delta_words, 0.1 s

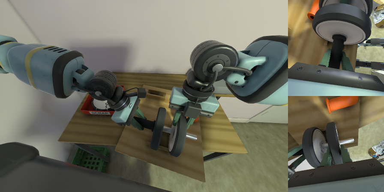R 125 305 146, -5 98 -20, 96 0 -29, 28. L -9 363 174, 52 84 -17, -29 -1 -96, 32. Base. Head 12 49. Camera 1161, 0 75 66, 100 0 0

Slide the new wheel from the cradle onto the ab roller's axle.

R left 8 down 1 away 2 tipaway 0 close 28 L right 4 down 1 near 2 tipright 1 close 31 B500500500 E499500
